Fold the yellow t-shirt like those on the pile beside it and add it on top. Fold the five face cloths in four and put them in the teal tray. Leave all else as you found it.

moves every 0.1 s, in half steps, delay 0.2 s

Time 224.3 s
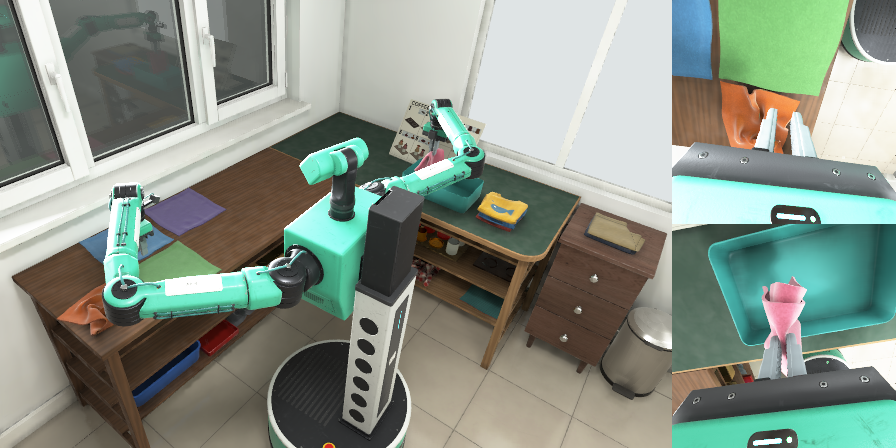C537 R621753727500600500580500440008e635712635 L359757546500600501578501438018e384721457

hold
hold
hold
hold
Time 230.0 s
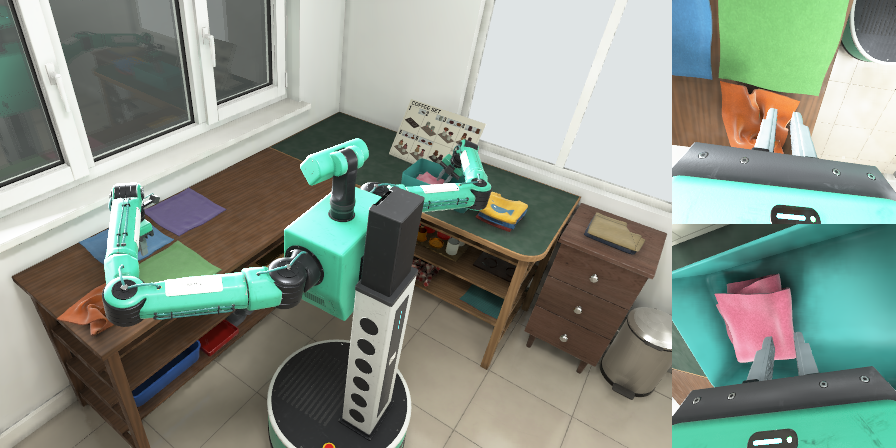C537 R637785727474595519576532444025e642731623 L359758546500600500578501438018e384722457

R494448487489500485500
R490446487489500485503
R487444484489500485500
R483444483489500485500
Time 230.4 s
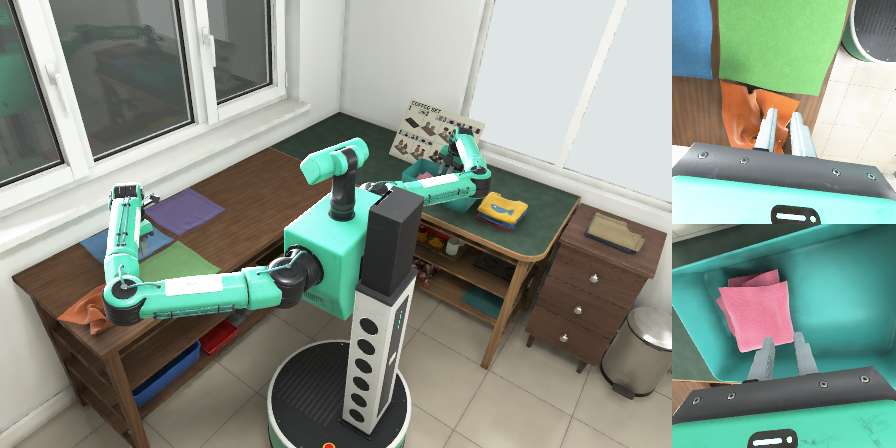C537 R636775724485598511579519441028e641722625 L359757546500600500578501438018e384721457

R481446482490500487500
R481452484492500488500
R486462486493500491500e494480504
R491474490496500494500
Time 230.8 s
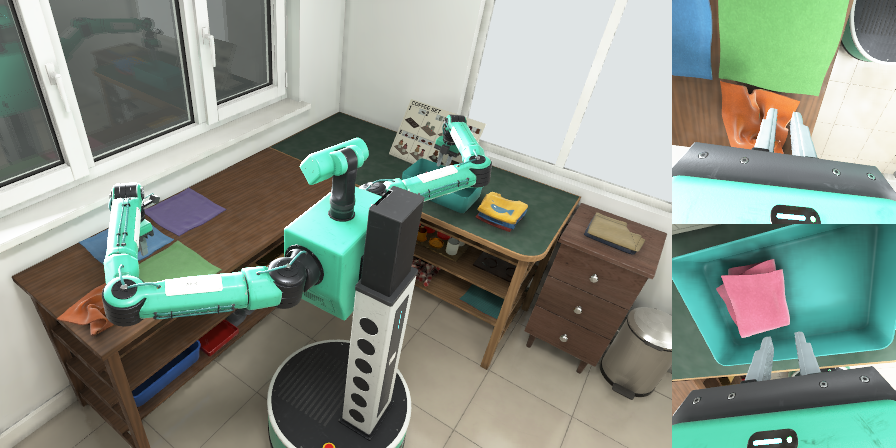C537 R632764721496600503580505440028e639712626 L359758546500600500578501438018e384722457

R496486494
hold
hold
hold
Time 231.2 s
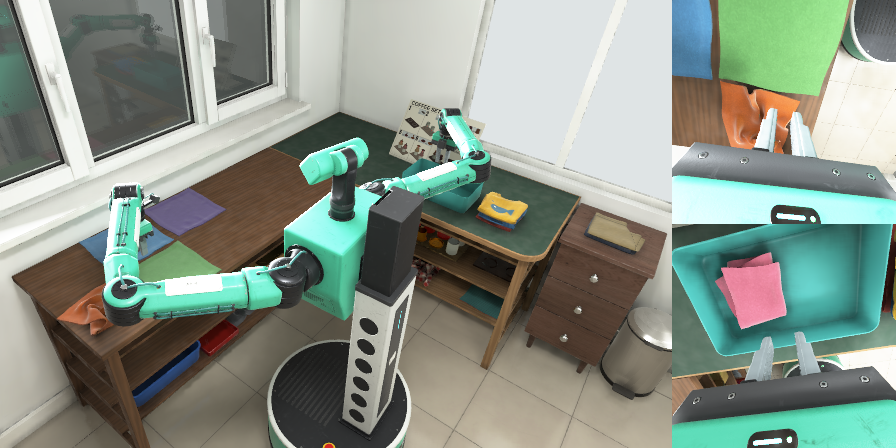C537 R631760720500600500580500440028e638711626 L359757546500600500578501438018e384721457

hold
R487498499
R471496502 L502500501
R454494503 L501500503
R438494504 L501500503
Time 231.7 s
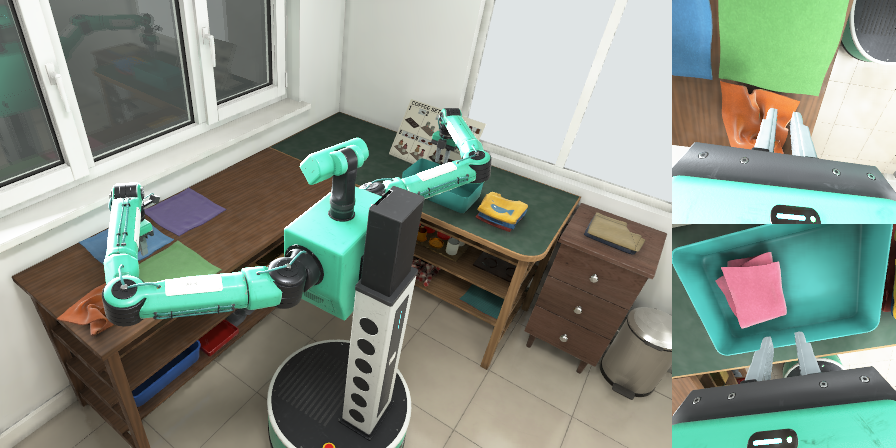C537 R629760720500600500580500440028e638710627 L359757546500600501578501438018e384721458

R429494505 L502498505
R427494506 L502498505
R425494505e489502528 L502500505
R426494503e488504530 L502500505500500500503
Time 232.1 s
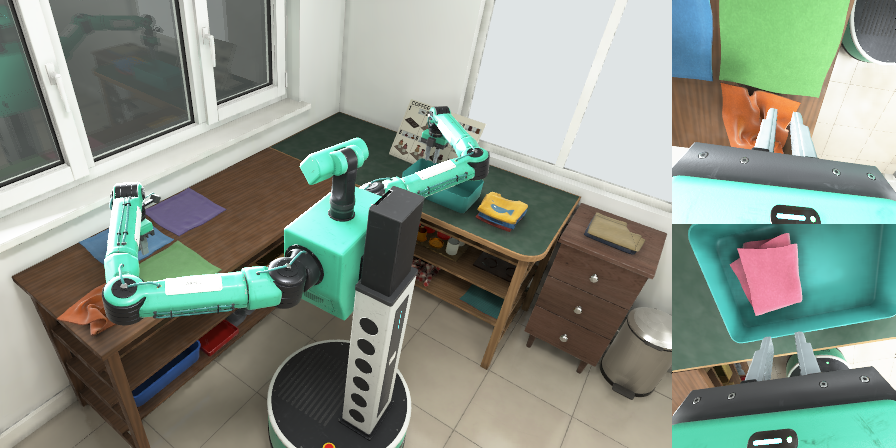C537 R613759722500600500580500440028e636709631 L359758548500600500578501438018e383721459

R426496503e486500531 L502500507
R426496501e486500531 L503500510
R426496501e485502533 L503500510
R427494499e482500536 L503500510
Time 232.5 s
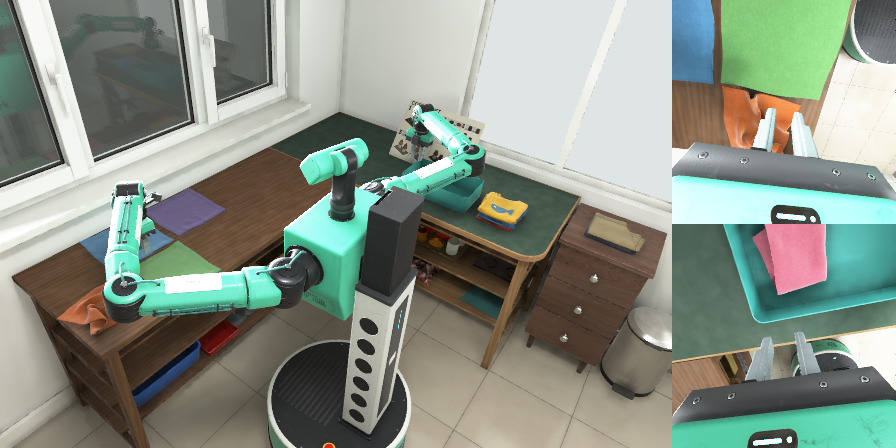C537 R599758723500600500580500440028e634709637 L359758550500600500578500438021e383721461

R425496499e482504536 L501500509
R426496497500502500500 L501500509
R426496497 L503500510
R429496496 L504500512
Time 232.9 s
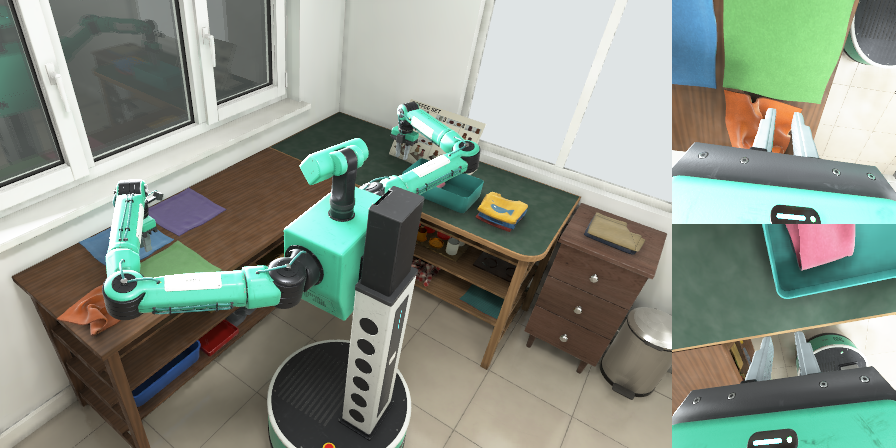C537 R582758723500600500580500440028e630710644 L359758552500600500578500438021e382721463

R429496496499500502500 L504500512
R427498495 L502500512
R428498493 L502502512500498500500
R428496491e473520541 L502502512
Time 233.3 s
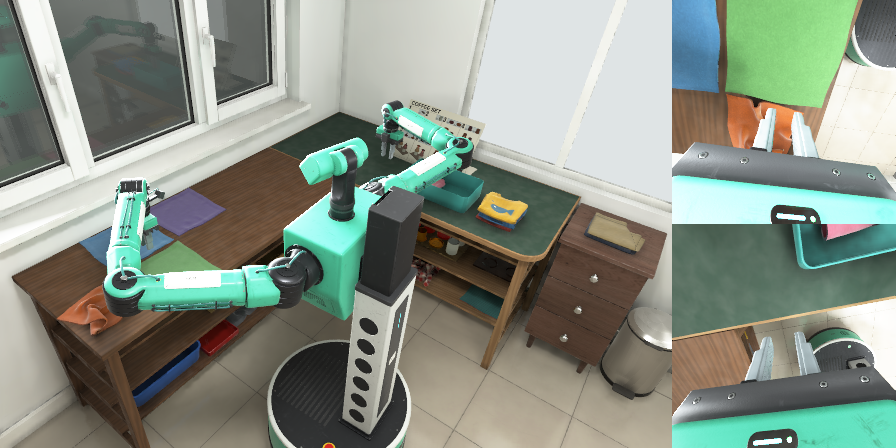C537 R566757723500600500579500439028e625711652 L360759555500600500578500438021e382721466

R428496491e470524544 L502500512500500500500e498492516
R428498491 L503500514
R431498490 L503500514
R432498488 L503502514
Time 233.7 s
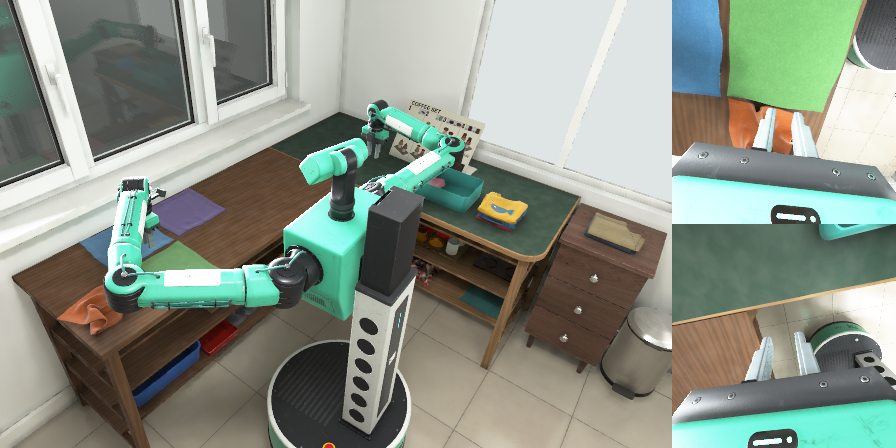C537 R550757722500600500579500439028e619715661 L360759559500600500579500438021e381720469

R430498487 L503502514
R430498486 L503502514
R430498486500502500500 L501502513
R433498484 L501500513
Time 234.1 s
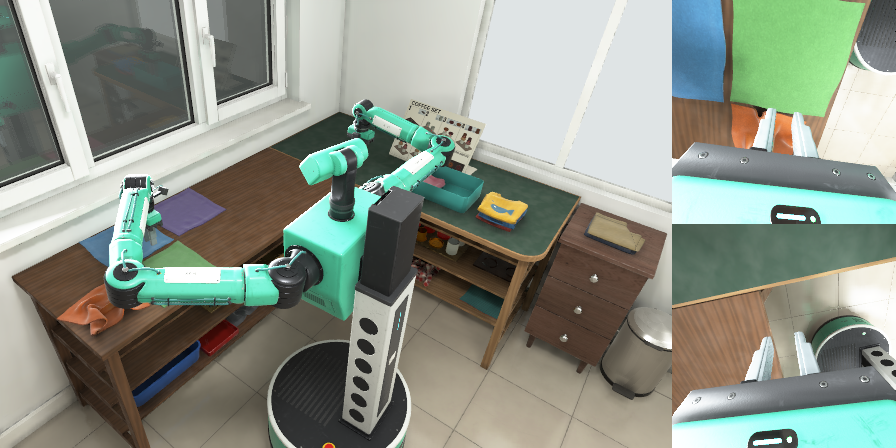C537 R535757720500600500579500439028e611720670 L361760562500600500579500438021e380720472

R432498482500500500500 L502500516
R432500482 L504502517500500500503
R431500479 L503502519
R432502477 L503502519
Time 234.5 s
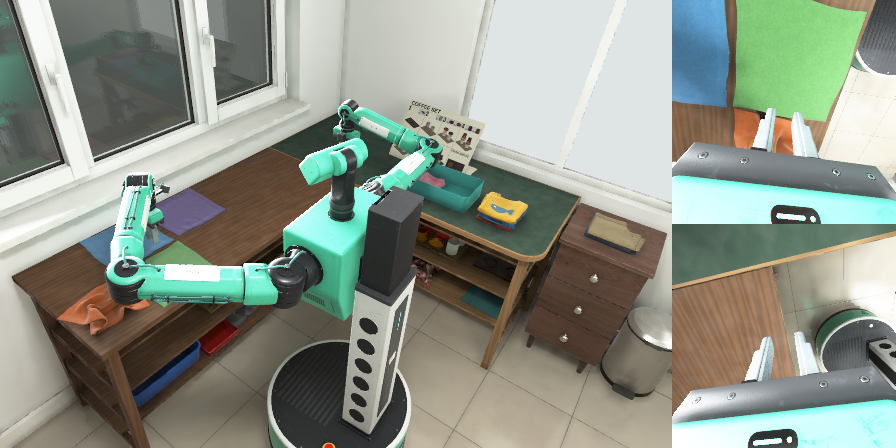C537 R520758717500600500579500439028e600728679 L361760566500600500579500438021e380720476

R432502477 L503502519
R430504477e434532532 L501502520
R430504477e429532528 L502502522
R430504475e428530525 L503502520
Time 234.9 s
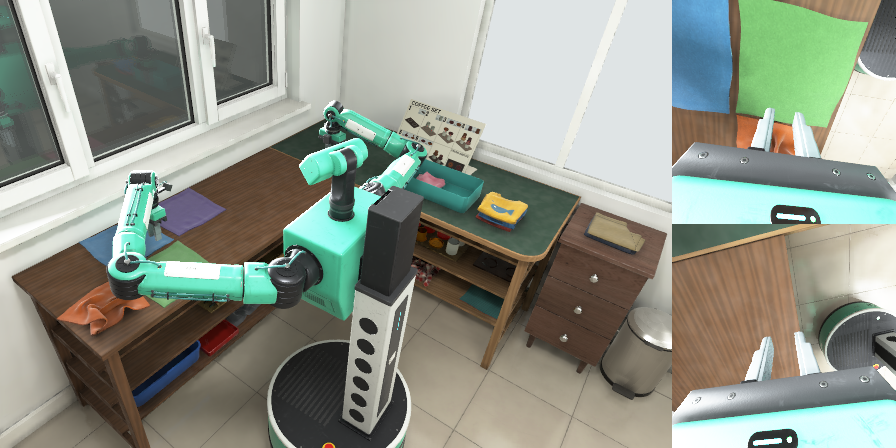C537 R504758713500600500579500439028e586736686 L362761571500600500579500438024e379721480

R431508473e434520521 L503504520
R431506473e441504518 L504504523
R431506473e442496516 L504504523
R431506473e443492514 L503504525500500500503
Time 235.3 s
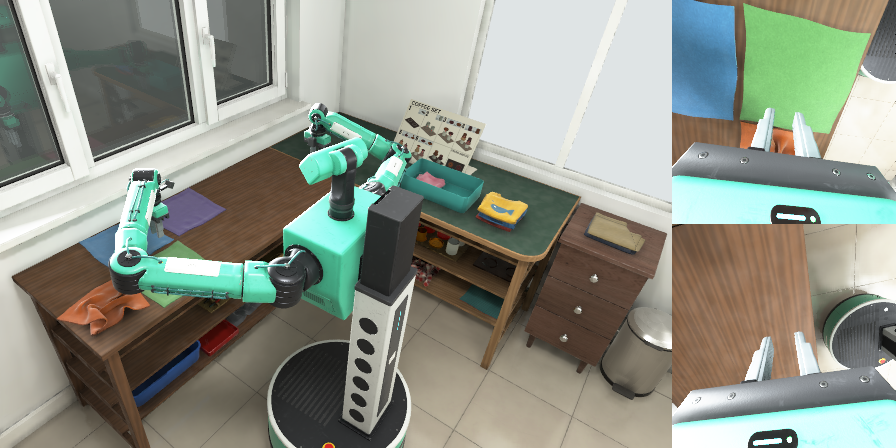C537 R489760708500600500579500439028e572740691 L362762576500600500579500438024e379721485

R430508470e439492513 L503504525
R430510470e438496510 L502504527
R432510471e439494508 L502506527
R432510471e440490506 L502506527
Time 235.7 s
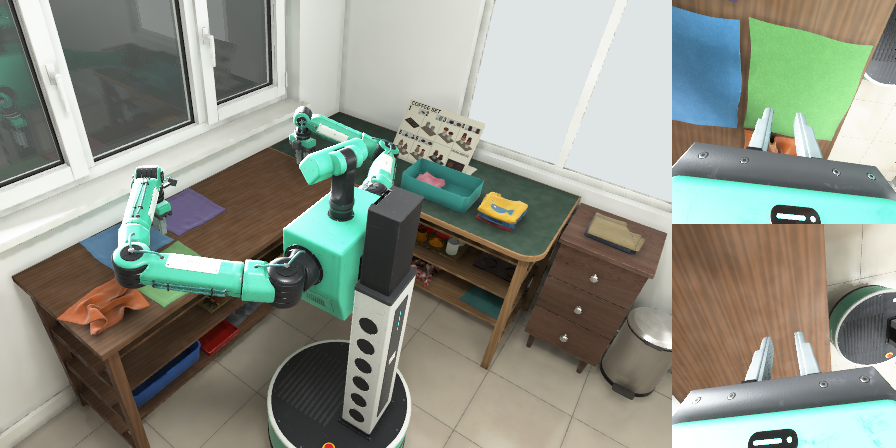C537 R474762702500600500579500439028e560738694 L363763582500600499579500438027e379721491

R433510469e440492504 L504506527
R433510469 L504504529
R434510470 L502506529
R433512469e434490498 L502508529
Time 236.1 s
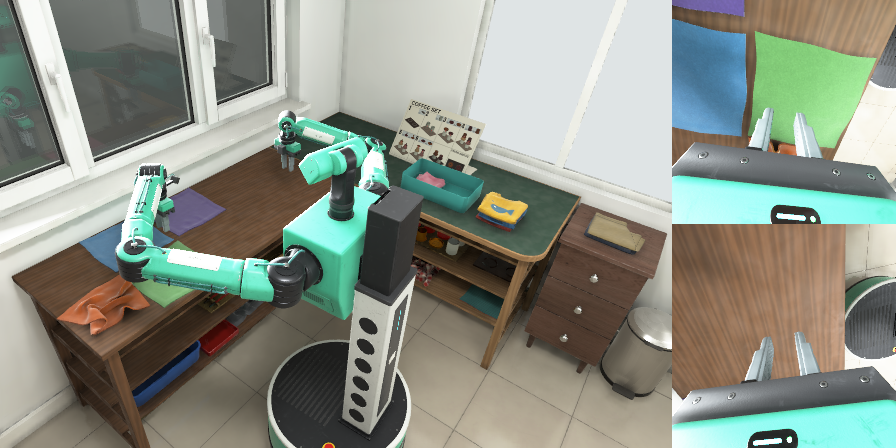C537 R458765696500600500579500439028e546737695 L363765589500600499579500438027e379721498

R433512469e435486496 L504508529
R434510470 L504508529502500501503e504502534
R436514471 L501508530
R436514471 L503506531
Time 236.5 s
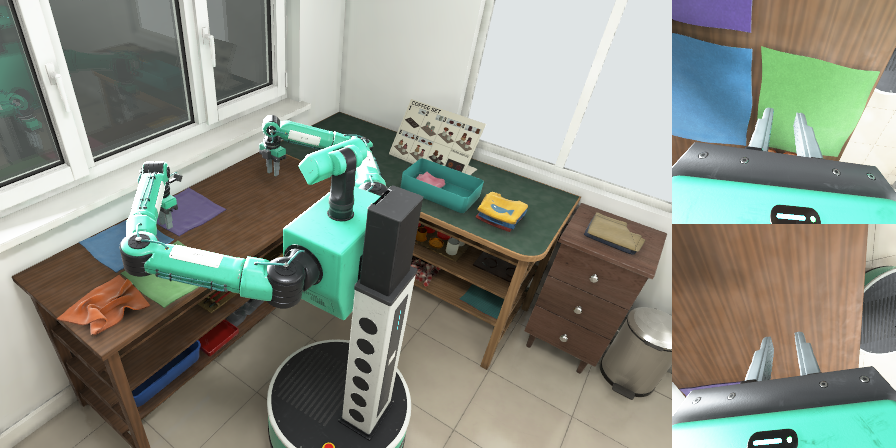C537 R444768690501600500579500439028e533735694 L364767596500600500579500438027e380722504

R438516471 L503512531
R436514471499500502503 L500512532
R435514468 L501514537
R431516467501500503500 L501516541
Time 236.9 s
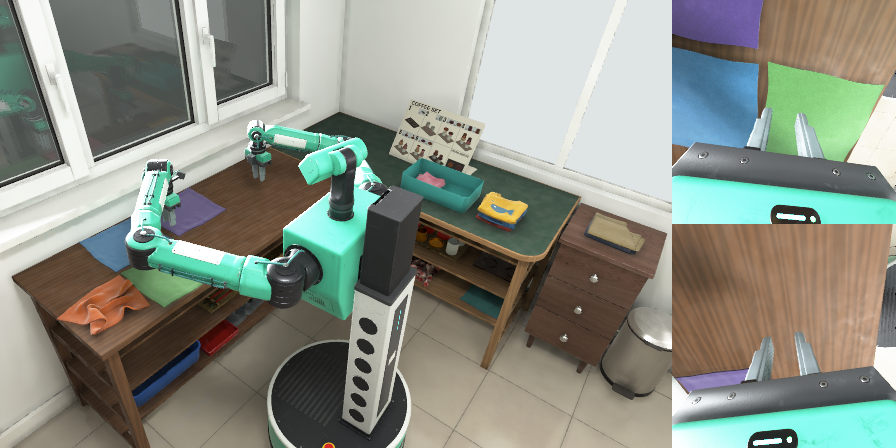C537 R429772684500600500579499439028e519736691 L364769603500600500579500438030e381723511

R426520464 L499522547501500503500
R424524464503500503500 L497528551
R424526464 L498534553
R430530466 L499538551503500503503
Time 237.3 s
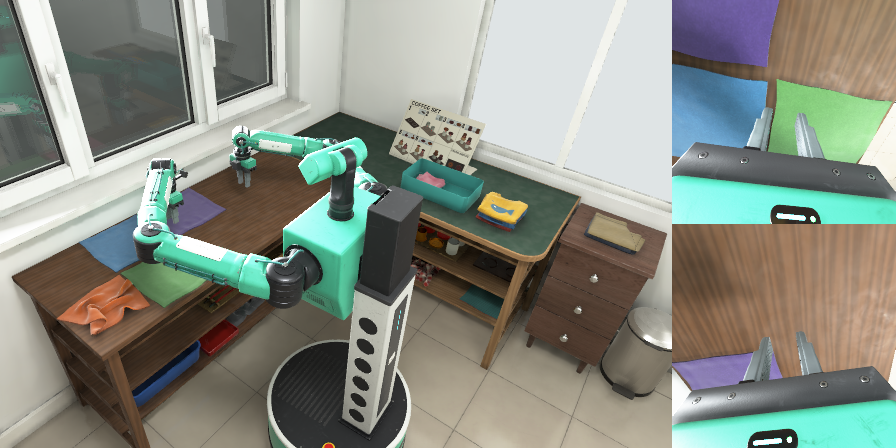C537 R412777676499600500579501439031e504738686 L363775614499600500579501438030e384725522

R437534469501500503500 L500540545e520516553
R448536473503500503500 L498542538
R464540482 L501546526
R481544488 L500550515501500503500
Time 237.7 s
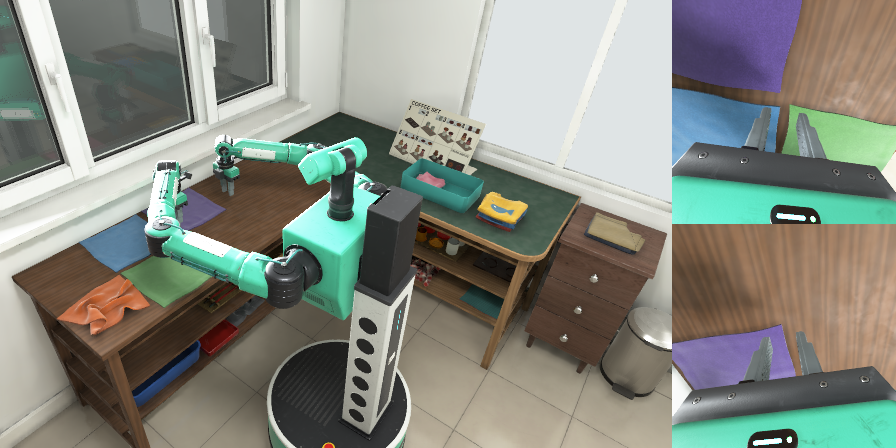C537 R399784670498600501579502439031e491740679 L363783624498600501579502438033e388729533

R493550495 L502554505
R500554496 L503556499502500501500
R503546497 L501546496
R503530497 L501530496
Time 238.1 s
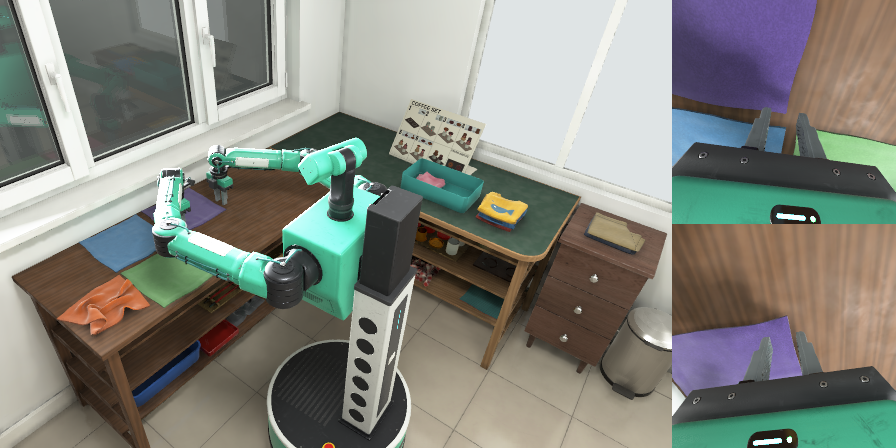C537 R395796668498600501579503439031e489745677 L363796627497600502579503438033e389736535

R503514497 L503512497
hold
hold
hold
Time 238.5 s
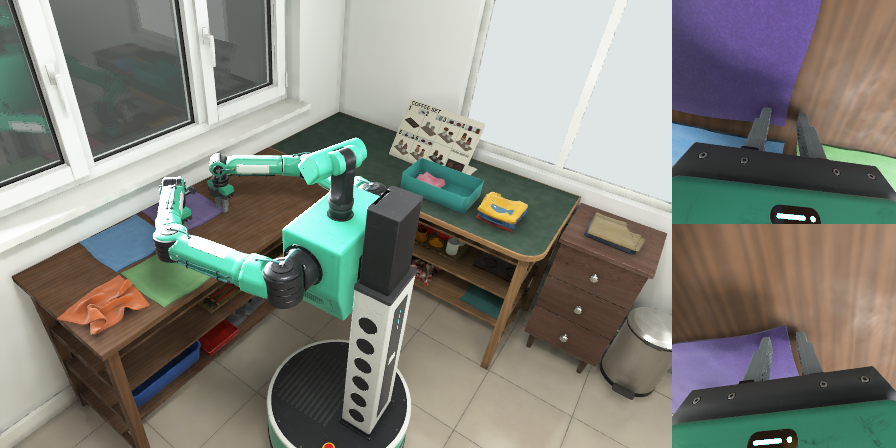C537 R395801668497600502579503439031e490748677 L363801627497600502579503438033e389738535

hold
L501498496
R503498499 L500498496
hold
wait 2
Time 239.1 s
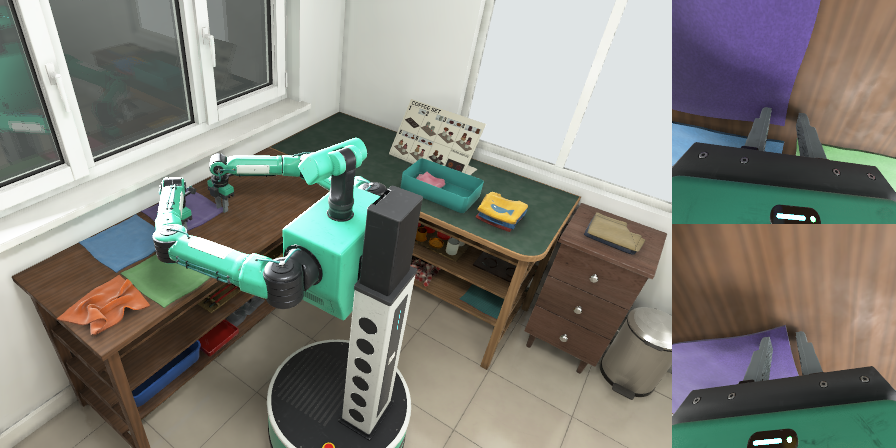C537 R395801668497600502579503439031e490748677 L363801627497600502579503438033e389739535

R501500496 L501500498
R501502496 L501502498
R501504498 L503504497
R501504498 L503504497
R501504498 L501502498
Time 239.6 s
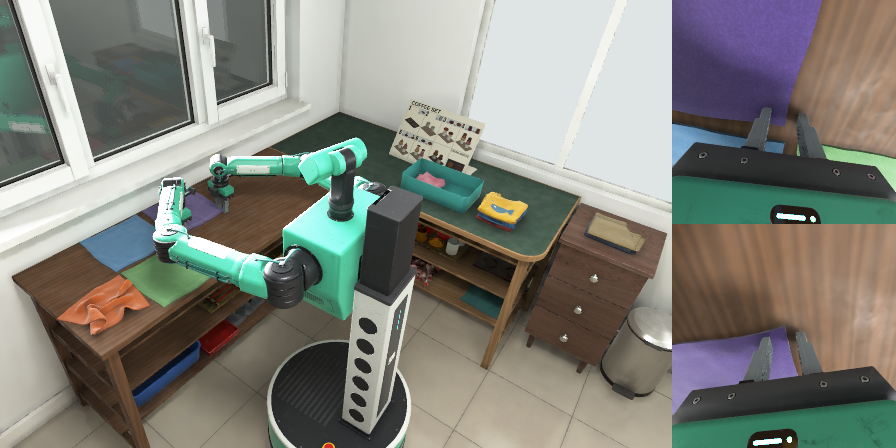C537 R395801668497600502579503439031e490748677 L363801627497600502579503438033e389739535

R503504499 L501502498
R503504499 L501504498
R501504498
hold
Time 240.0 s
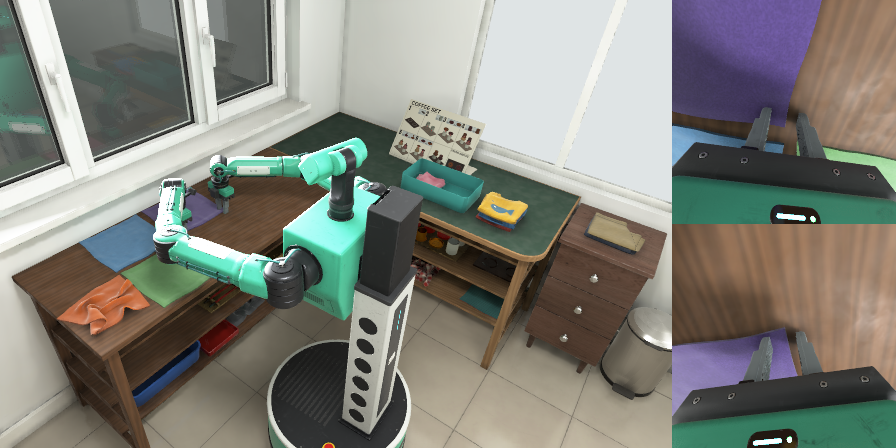C537 R395802668497600502579503439031e490748677 L363802627497600502579504438033e389739535

R501504498
R501506498500500500497 L501504498500500500496
R500504500 L498504499
R499504502500500500496 L497504501498500499495
R497506503 L496504500
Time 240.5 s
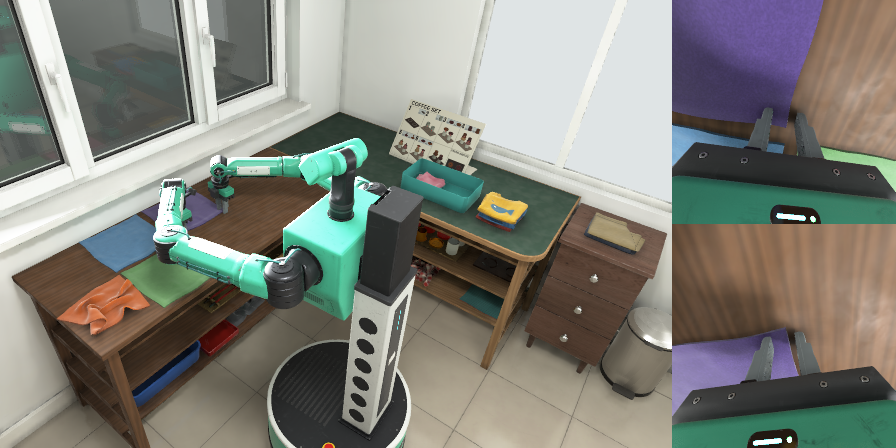C537 R395802668497600502579504439028e490748677 L363802627497600503579504438029e389739535

R497504503501500498495 L496504500500500500495
R497504503 L496504500
R497506501498500499495 L496504500500500500496
R497504503 L495504502
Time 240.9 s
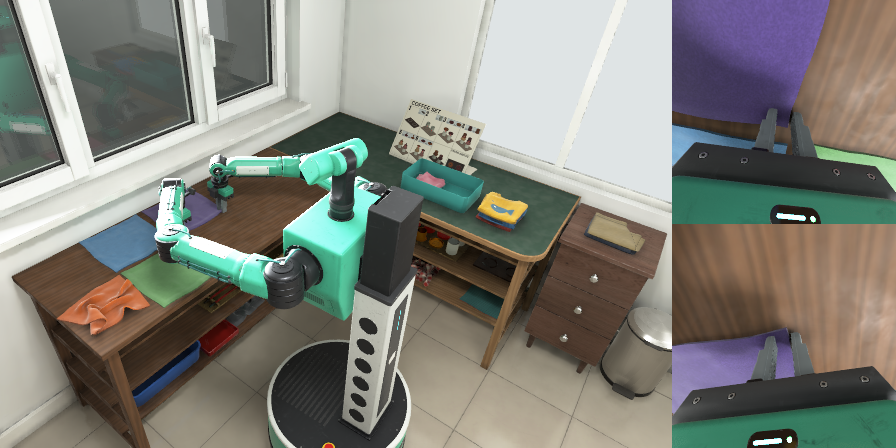C537 R394802669497600502579504439019e489748676 L362802627497600502578504438019e390740536

R497504503501500498495 L497504503498500499495
R497506503 L497504503
R497506503500500500496 L496504500501500498496
R497504503 L496504500
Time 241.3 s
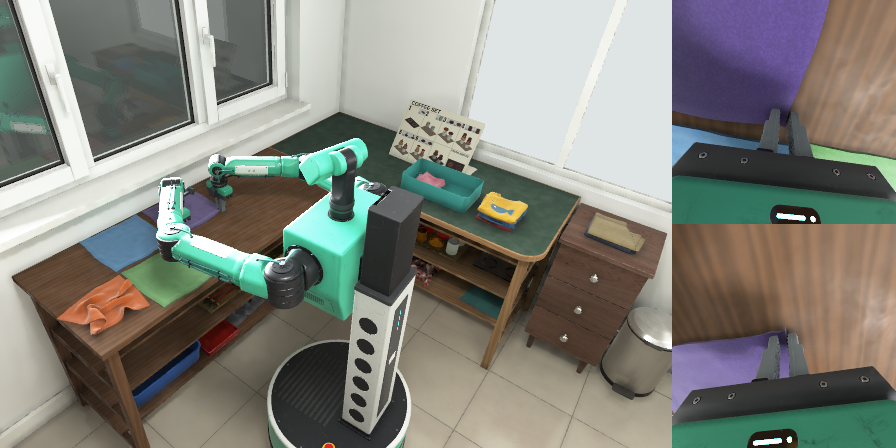C537 R393802669497600502579503439011e488748675 L361802628497600502578503438012e391740538

R497506503 L495504502
R497504503
hold
L498504499
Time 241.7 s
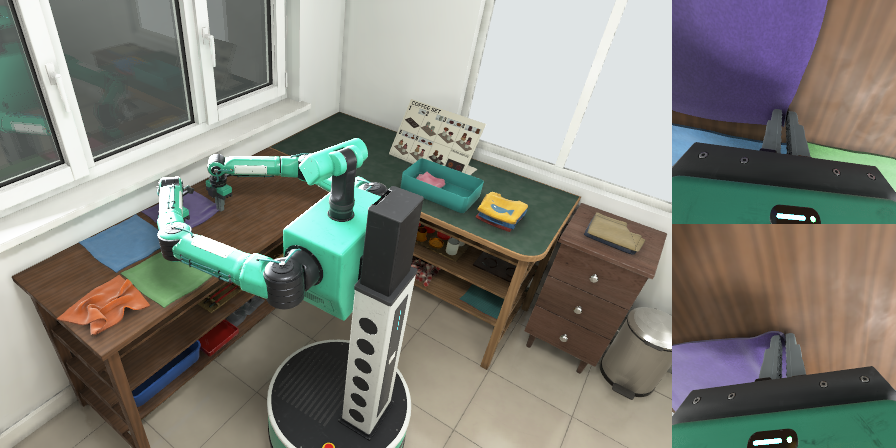C537 R392802670497600502579504439006e488748675 L360802629498600502578503438007e391740539

hold
hold
hold
R505496498 L503496497
R509486495 L509486495499498502500
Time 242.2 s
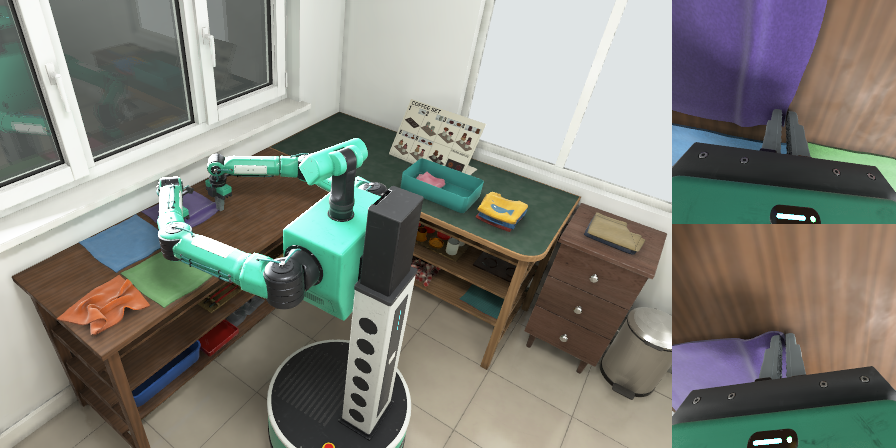C537 R392802670497600502579504439006e487748675 L360802629498600502579503438007e391740539

R514480491 L517482489499498502495
R524478484503500499495 L526480484
R533482476 L533484476
R539490472 L539490472
